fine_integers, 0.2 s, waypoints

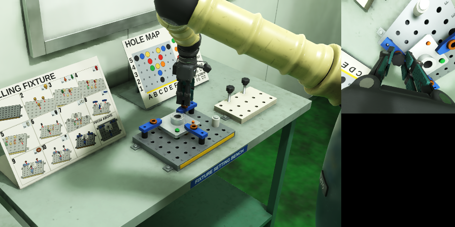R 540 -641 107, 1 0 -100, 22 98 0, 29. Camera 488 776 913, 6 -85 -53, -100 -9 3
53971,-64081,10734,3429,31139,-46,2919

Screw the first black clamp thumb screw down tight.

53952,-64210,10834,13373,28356,-73,42
